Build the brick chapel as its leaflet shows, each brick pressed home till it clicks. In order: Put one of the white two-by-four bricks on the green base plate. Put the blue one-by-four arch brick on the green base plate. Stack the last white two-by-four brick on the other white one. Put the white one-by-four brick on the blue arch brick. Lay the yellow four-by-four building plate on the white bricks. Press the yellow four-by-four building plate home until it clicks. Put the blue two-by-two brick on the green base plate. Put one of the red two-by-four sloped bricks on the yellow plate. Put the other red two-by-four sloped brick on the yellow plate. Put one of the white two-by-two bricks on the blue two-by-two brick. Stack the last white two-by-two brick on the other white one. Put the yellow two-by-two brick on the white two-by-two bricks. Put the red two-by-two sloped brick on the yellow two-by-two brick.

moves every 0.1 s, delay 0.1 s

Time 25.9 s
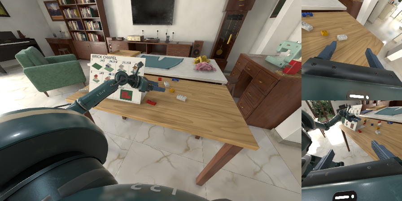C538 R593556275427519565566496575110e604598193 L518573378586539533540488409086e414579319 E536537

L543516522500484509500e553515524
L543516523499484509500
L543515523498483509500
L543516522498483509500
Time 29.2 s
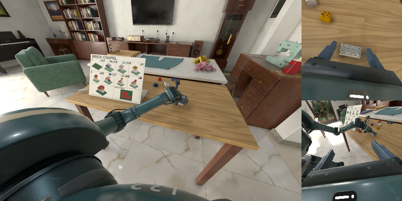C538 R593556275427519565566496575110e604598193 L550605390543562565583500445086e459592326 E536537

hold
hold
L500499499500500500465
hold
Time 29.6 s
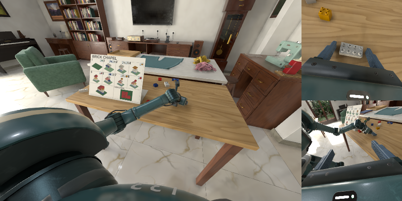C538 R593556275427519565566496575110e604598193 L550606390543562565583500445085e459592326 E536537

L500500500
hold
hold
hold
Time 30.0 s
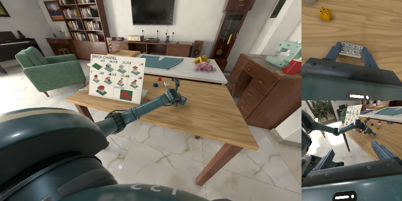C538 R593556275427519565566496575110e604598193 L550606390543562565583500445062e459592326 E536537

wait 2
L500491500
L500480501
L498467502
L496458504500499500500
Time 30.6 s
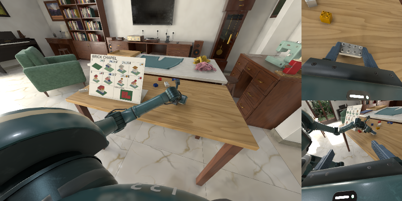C538 R593556275427519565566496575110e604598193 L550600390543562565583500445062e460589328 E536537

L492454509500498500500
L487454515500498500500
L481458522500498500500
L476464527500497500500
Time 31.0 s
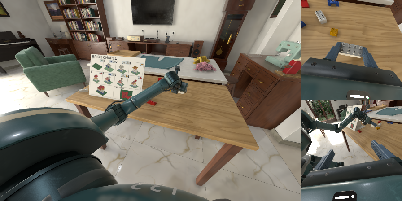C538 R593556275427519565566496575110e604598193 L545580395542562566585500447062e460580334 E536537

L473466529500497500500
L473465528501498500500
L474463527501497500500
L474463526500496500500
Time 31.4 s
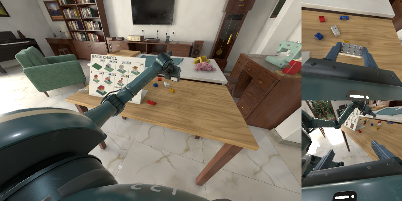C538 R593556275427519565566496575110e604598193 L533564407539562568587500450062e457571338 E536537

L475462525500497500500
L474461524501497500500
L473460523501496500500
L472461522501496500500
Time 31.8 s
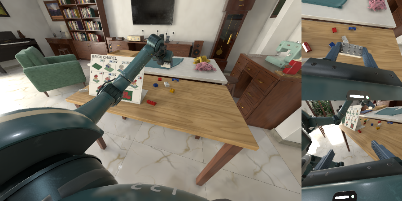C538 R593556275427519565566496575110e604598193 L521547418536561570589500455062e457559342 E536537

L468465522501496501500
L464467523500495501500
L462472522500494500500
L459475521500493500500
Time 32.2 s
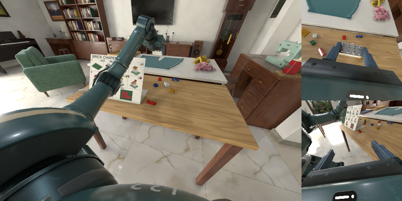C538 R593556275427519565566496575110e604598193 L506532428531562572592500461062e455547343 E536537

L457480519500493500500
L458484517499494500500
L468490513499495500500
L478495509500495501500
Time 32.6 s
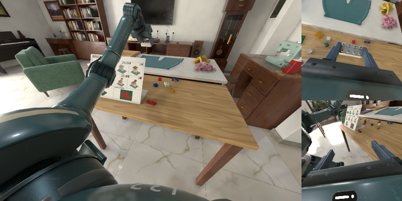C538 R593556275427519565566496575110e604598193 L488524435524563574595499470062e452539343 E536537

L489498505
L496500502500499500500
hold
hold
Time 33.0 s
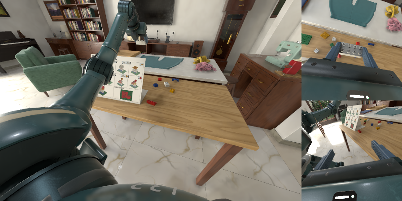C538 R593556275427519565566496575110e604598193 L484523437521563575596500473062e451538343 E536537

hold
B500502500
B500504500
B500507500
B500509499
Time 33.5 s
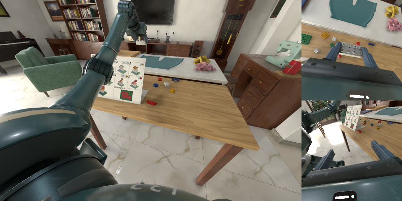C538 R593556275427519565566496575110e604598193 L484523437521563575596500473062e451538343 E536537

B500512499
B499515499
B499518500
B500520500
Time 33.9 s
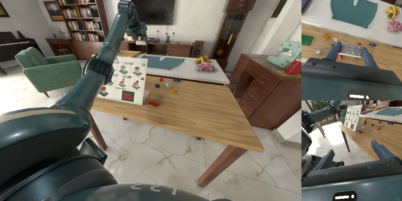C538 R593556275427519565566496575110e603598194 L484523437521563575596500473062e450538344 E536537

B500522499
B500524498
B499527499
L500500500 B499529499
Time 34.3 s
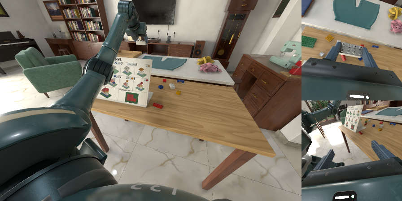C538 R593556275427519565566496575110e603598194 L484523437521563575596500473062e450538344 E536537

B500530499
B500532498
B499533498
B499535498
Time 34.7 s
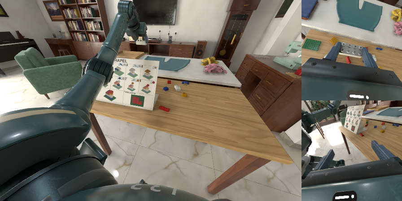C538 R593556275427519565566496575110e602598194 L484523437521563575596500473062e450538344 E536537

B500536499
B500537499
B499538498
B499538498
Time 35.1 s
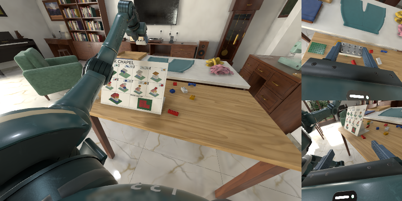C538 R593556275427519565566496575110e602598194 L484523437521563575596500473062e450538344 E536537

B499539498
B499539499
B500539498
B500539498
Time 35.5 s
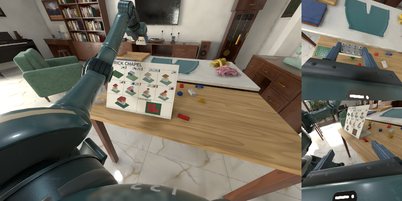C538 R593556275427519565566496575110e602598194 L484523437521563575596500473062e450538344 E536537

B499538498
B499538499
B499537499
B500536498
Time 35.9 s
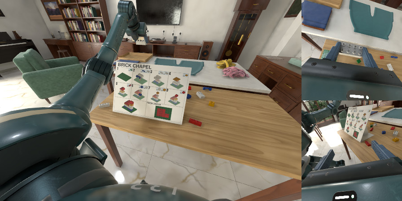C538 R593556275427519565566496575110e603598194 L484523437521563575596500473062e450538344 E536537

B500535498
B499533499
B499531499
B500530498
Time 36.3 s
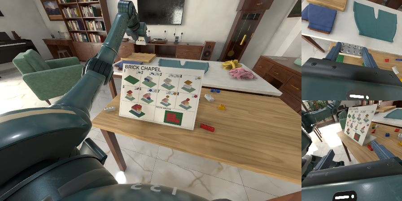C538 R593556275427519565566496575110e603598194 L484523437521563575596500473062e450538344 E536537

B500528498
B499526499
B499524499
B500522499
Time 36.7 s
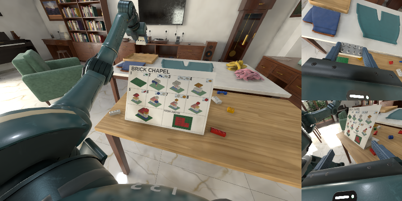C538 R593556275427519565566496575110e603598194 L484523437521563575596500473062e450538344 E536537

B500520499
B500517500
B500514500
B500511499
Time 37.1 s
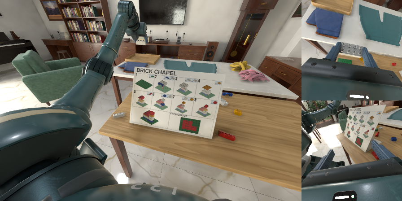C538 R593556275427519565566496575110e604598193 L484523437521563575596500473062e451538343 E536537

B499509499
B499507500
hold
hold
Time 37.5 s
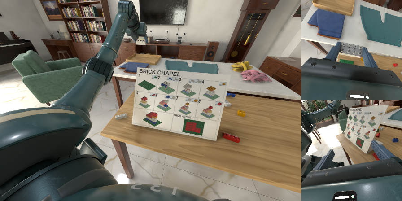C538 R593556275427519565566496575110e604598193 L484523437521563575596500473062e451538343 E536537

hold
hold
hold
L499509501500501500500
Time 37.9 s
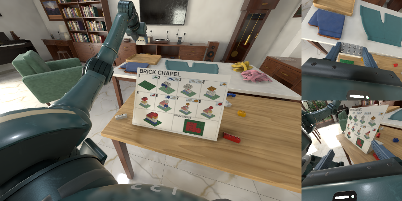C538 R593556275427519565566496575110e604598193 L484523437521563575596500473062e451538343 E536537

L497520502500502500500
L495533505500503500500
L495542506500504499500
L495548507500503499500
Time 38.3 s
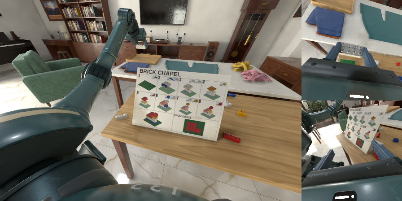C538 R593556275427519565566496575110e604598193 L483534439524563574595500470062e446547343 E536537

L494551509500502500500
L494552511
L495551512500499500500
L494551513500497501500
